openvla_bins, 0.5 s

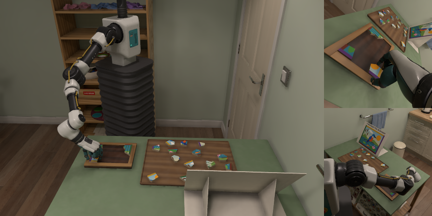R -359 262 1325, -3 88 48, 100 -1 6, 31, tips 15 15 124, 15 78 125, 7 44 73, -10 41 62, -22 39 59. Base. Camera 898, -1 -88 -48

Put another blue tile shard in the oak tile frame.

128 117 122 128 128 128 83 128 128 128 128 128 128 128 128 128 128 128 130 128 128 128 128 128 128
